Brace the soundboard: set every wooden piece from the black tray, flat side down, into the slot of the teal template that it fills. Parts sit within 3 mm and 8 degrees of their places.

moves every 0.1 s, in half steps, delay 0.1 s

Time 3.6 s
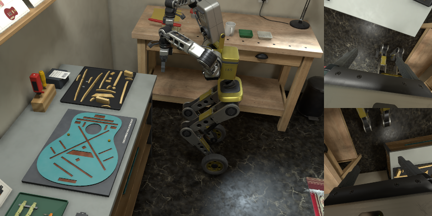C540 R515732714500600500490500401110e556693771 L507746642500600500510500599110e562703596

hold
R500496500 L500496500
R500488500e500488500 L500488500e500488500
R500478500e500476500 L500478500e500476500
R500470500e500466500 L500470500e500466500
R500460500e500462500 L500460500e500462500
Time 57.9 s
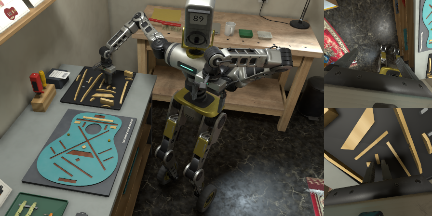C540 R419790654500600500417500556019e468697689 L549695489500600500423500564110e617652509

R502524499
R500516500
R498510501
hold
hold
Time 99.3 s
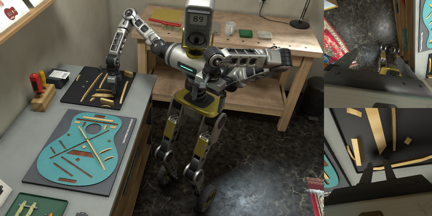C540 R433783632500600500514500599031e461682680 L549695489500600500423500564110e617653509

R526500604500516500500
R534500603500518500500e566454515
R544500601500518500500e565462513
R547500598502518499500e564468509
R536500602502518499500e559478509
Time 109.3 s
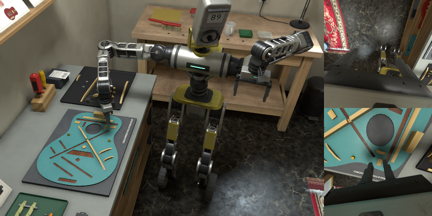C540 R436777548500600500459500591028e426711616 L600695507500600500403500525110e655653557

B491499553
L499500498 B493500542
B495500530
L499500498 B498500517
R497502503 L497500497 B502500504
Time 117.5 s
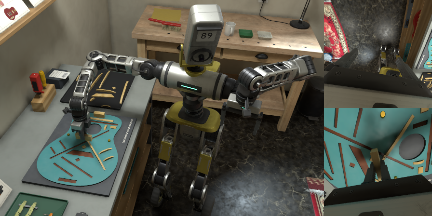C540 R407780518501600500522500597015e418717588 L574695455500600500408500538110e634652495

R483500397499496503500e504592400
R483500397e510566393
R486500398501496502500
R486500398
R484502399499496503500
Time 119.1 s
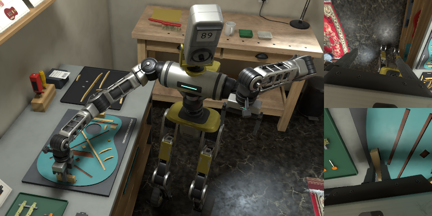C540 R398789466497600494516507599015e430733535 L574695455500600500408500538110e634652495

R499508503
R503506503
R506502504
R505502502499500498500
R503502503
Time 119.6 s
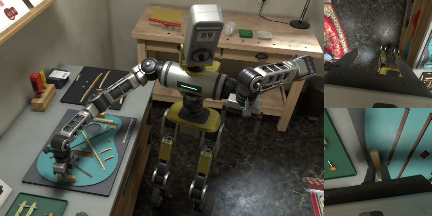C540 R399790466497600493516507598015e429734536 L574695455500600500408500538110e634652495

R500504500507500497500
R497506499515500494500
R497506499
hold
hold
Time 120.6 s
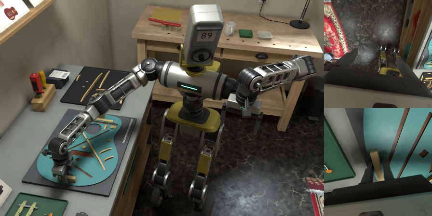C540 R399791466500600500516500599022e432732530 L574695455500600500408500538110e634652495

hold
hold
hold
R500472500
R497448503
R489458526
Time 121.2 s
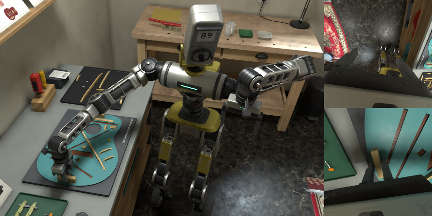C540 R398785466500600500516500599022e430730531 L574695455500600500408500538110e634652495

R482484552502500499495
R473496575
R470498589500500500500
R471500597
R472500599
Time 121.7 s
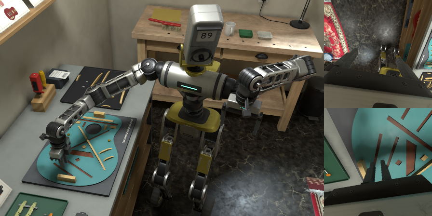C540 R392783487499600500516500599017e422732553 L574695455500600500408500538110e634652495

R475500600
R477500601
R480500602
R483500603
R485500605
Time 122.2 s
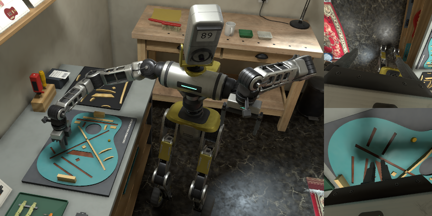C540 R386783515499600500516500599017e418724580 L574695455500600500408500538110e634652495

R489500603
R493500604
R498500604
R500498603
R502498604
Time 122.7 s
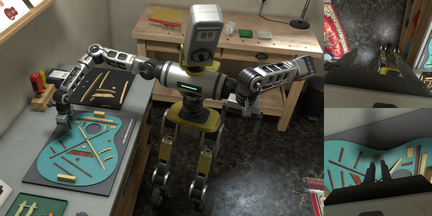C540 R384783544500600500516500599017e421695596 L574695455500600500408500538110e634652495

R505498606
R509498604
R512500603
R517500603
R520500602
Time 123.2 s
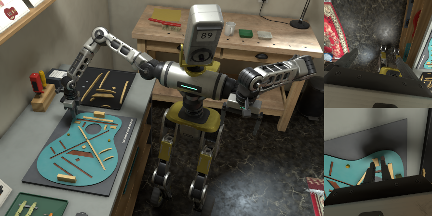C540 R387783573500600500516500599017e429677603 L574695455500600500408500538110e634652495

R522500601
R527500601e534484538
R530500600
R532500599
R534500598
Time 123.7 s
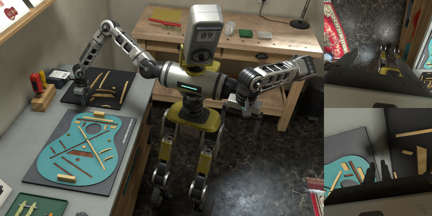C540 R395783601500600500516500599017e439672613 L574695455500600500408500538110e634652495

R538500597
R542500597
R544500595e549502543
R545500592e552508544
R548504589
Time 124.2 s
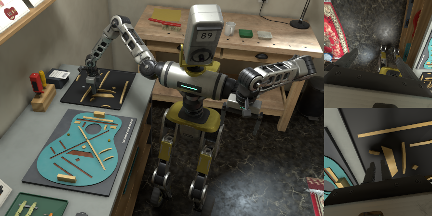C540 R406783627500600500516500599017e452672624 L574695455500600500408500538110e634653495

R547510582
R537518567
R527520547
R514512525
R506504509
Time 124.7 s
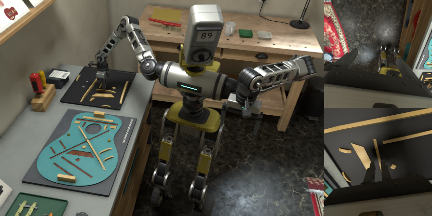C540 R415787643500600500516500599017e460676631 L574695455500600500408500538110e634653495

hold
hold
R497518499
R497534499
R499534498
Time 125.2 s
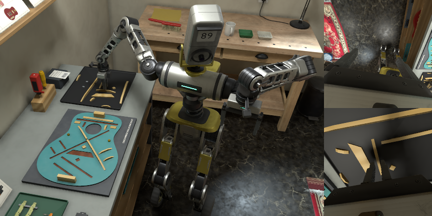C540 R415791643500600500516500599017e458679631 L574695455500600500408500538110e634653495

R500524500
R500514500
R500510500
hold
hold
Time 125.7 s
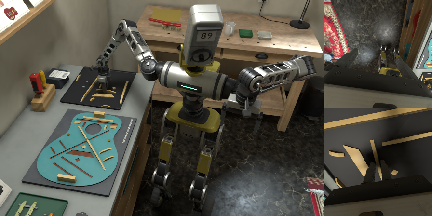C540 R415795643500600500516500599017e456682631 L574695455500600500408500538110e634653495

R500500500500500500483
hold
hold
hold
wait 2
R500478500
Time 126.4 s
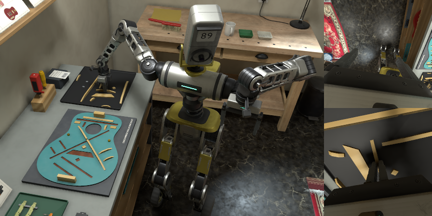C540 R415795643500600500516500599007e456682631 L574695455500600500408500538110e634653495

R499456496500496500500
R489448483500486500500
R475452465500476500500e506470489
R462462448500468500500e493482488
R454474438500464500500
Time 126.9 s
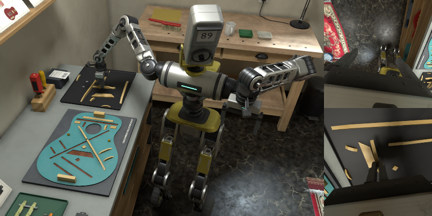C540 R410783636500600500499500600007e458674629 L574695455500600500408500538110e634652495

R453488430499462498500
R454498428499462498500
R456500425500462500500
R457500424498462501500
R460500425498464501500
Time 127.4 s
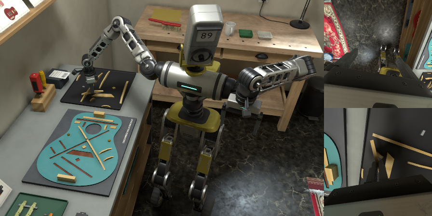C540 R398781616500600500463500593007e448675623 L574695455500600500408500538110e634652495

R460500425501464502500e467518483
R463502422500462500500
R467500421498462501500
R469500420500462500500
R470500419500464500500
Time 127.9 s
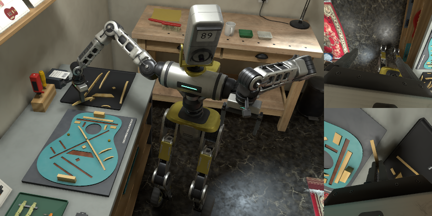C540 R388781594500600500433500574007e438680617 L574695455500600500408500538110e634652495

R472500418500464500500
R477500419498462501500
R479500418498462501500
R482500417501462502500
R484500416501462502500
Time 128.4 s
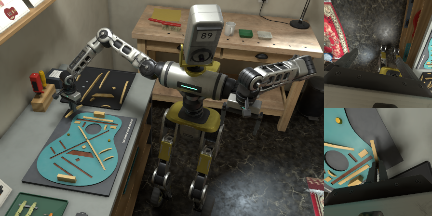C540 R381781571500600500411500545007e429687609 L574695455500600500408500538110e634652495

R486500415500464500500
R488502414500464500500
R492502415500462500500
R494500414500462500500
R497500415500462500500
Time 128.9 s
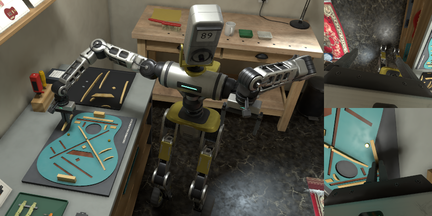C540 R379781548500600500401500510007e421700599 L574695455500600500408500538110e634652495

R501500414498462501500
R502500413498464501500
R505500414500464500500
R508500415500462500500
R510500415501462502500e492536435
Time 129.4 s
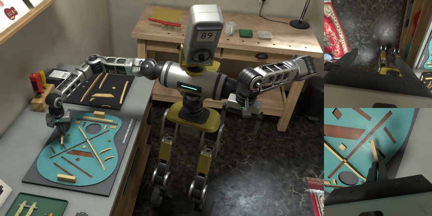C540 R380781524500600500403500474007e417715584 L574695455500600500408500538110e634652495

R514500415501462502500
R516500414500462500500
R517502416500462500500
R519500417498464501500
R522500418498464501500
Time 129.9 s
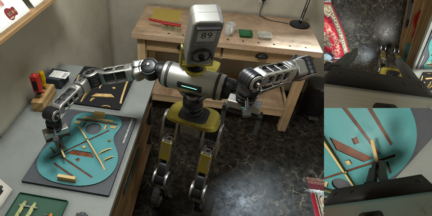C540 R384781500500600500419500442007e417722564 L574695455500600500408500538110e634652495

R522500420497464503500
R520502425497464508500
R517504440495468509500
R512508454494474507500
R508520476495484504500
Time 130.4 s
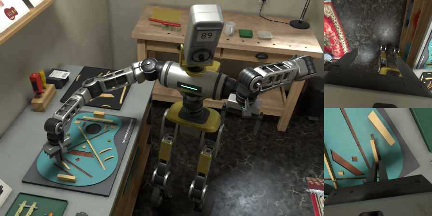C540 R389782482495600496441494419007e420724551 L574695455500600500408500538110e634652495

R503530492
R500534500
R498532501
R500520500
hold
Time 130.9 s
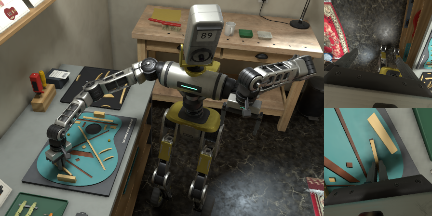C540 R389790481495600495443493418007e421727550 L574695455500600500408500538110e634652495

hold
hold
R501504502
R501508502
R503506501
R507502502
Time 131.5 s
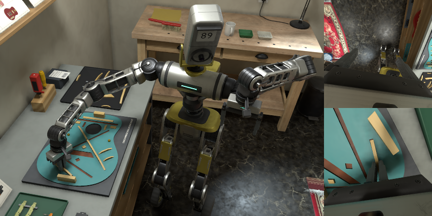C540 R389791481495600495443493418007e421728550 L574695455500600500408500538110e634652495

R507502502
R503502501501500497500
R500504500506500493500
R497506499511500489500
R497504499508500493500
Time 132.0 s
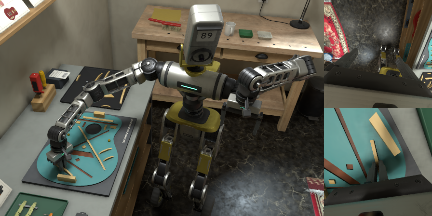C540 R390792481498600498443497418007e422728546 L574695455500600500408500538110e634652495

hold
R500500500
hold
R500500500500500500510
R500500500500500500507
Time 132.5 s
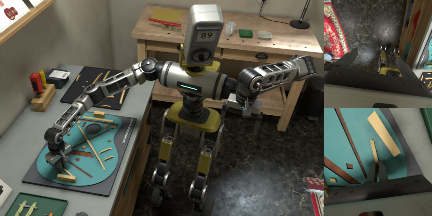C540 R390792481500600500443500418007e423728545 L574695455500600500408500538110e634652495

hold
hold
hold
hold
R500484500
R500470500
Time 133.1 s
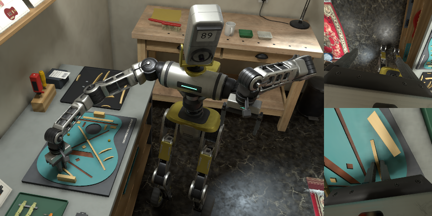C540 R390791481500600500443500418014e422727545 L574695455500600500408500538110e634652495

R500464500
R501466504
R506476526500496500500
R514488552500492500500
R520496578502490499500
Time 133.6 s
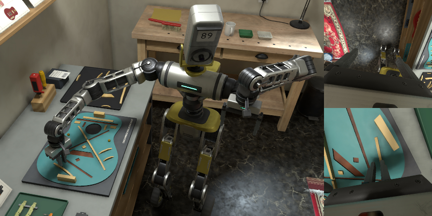C540 R391783487500600500445499416014e419724554 L574695455500600500408500538110e634652495

R522498590502488499500
R525498597499488498500
R527500601499488498500
R525500602500488500500
R525500602500488500500
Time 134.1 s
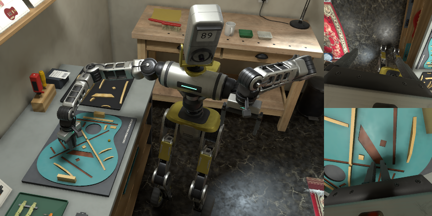C540 R398783514499600500455499410014e417715582 L574695455500600500408500538110e634652495

R527500603501488497500
R527500601501488497500
R525502602499488498500
R525502602500488500500e536428565
R527500601502490499500
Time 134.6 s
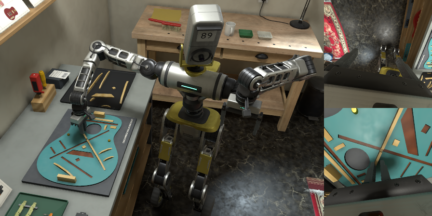C540 R406783542499600500466499406014e424695604 L574695455500600500408500538110e634652495

R527500601501490497500
R525500602501488497500
R524498600500488500500
R527500601500488500500
R527500601500488500500e559456535
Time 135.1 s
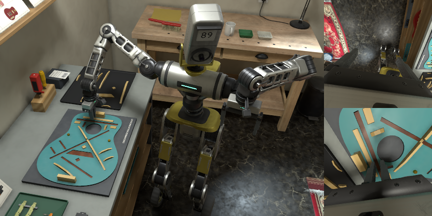C540 R413783570500600500477500403014e438678616 L574695455500600500408500538110e634652495

R525500602500488500500e558466533
R524500600502488499500e558470533
R525506596502488499500
R524512589502488499500
R518516574500490500500
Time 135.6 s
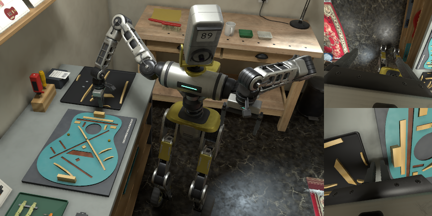C540 R420784597500600500488500401014e453671624 L574695455500600500408500538110e634653495

R513520555500492500500
R507514529
R502504510
hold
hold
R500514500500498500500
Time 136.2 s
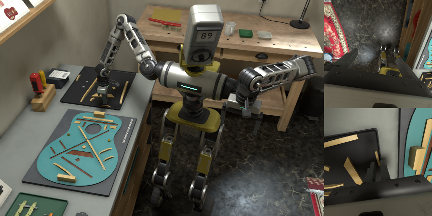C540 R422787605500600500491500400014e455671626 L574695455500600500408500538110e634653495

R500530500500496500500
R497530499
R498524501
R500516500
R502508499
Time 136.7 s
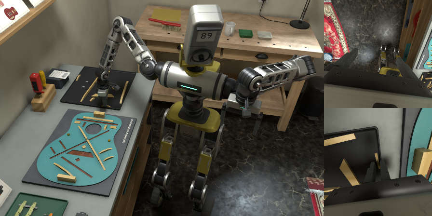C540 R422793605500600500493500400014e450675625 L574695455500600500408500538110e634653495

hold
hold
R498500501500500500486
hold
hold
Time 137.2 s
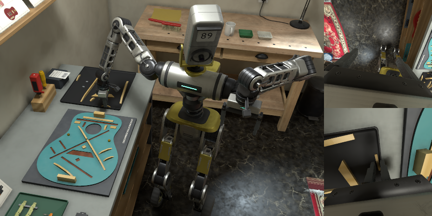C540 R421794605500600500493500400000e450675625 L574695455500600500408500538110e634652495

R500506500
hold
hold
R500502500500500500516
hold
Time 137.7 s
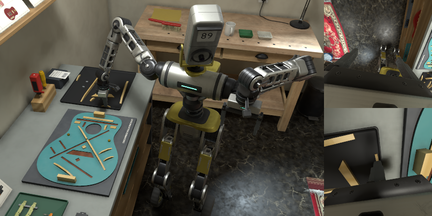C540 R422794605500600500493500400002e450675625 L574695455500600500408500538110e634653495

hold
hold
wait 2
R500488500
R500474500e520490507
R500468500e525486509
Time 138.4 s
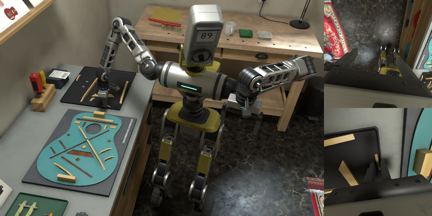C540 R421792605500600500493500400016e452674625 L574695455500600500408500538110e634652495

R500472500e522486506
R500484500
hold
hold
hold
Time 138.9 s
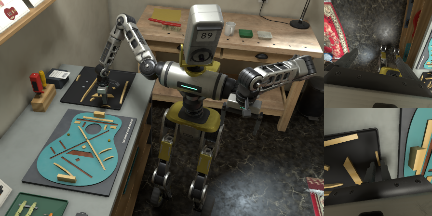C540 R422787605500600500493500400016e455672626 L574695455500600500408500538110e634652495

R500514500
R500528500
R500530500
R500522500502500499500
R500514500
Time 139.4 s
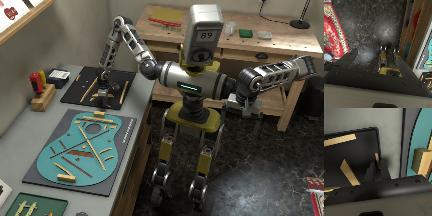C540 R422793605500600500493500400016e450675625 L574695455500600500408500538110e634652495

R500510500
hold
hold
hold
R500500500500500500484
hold
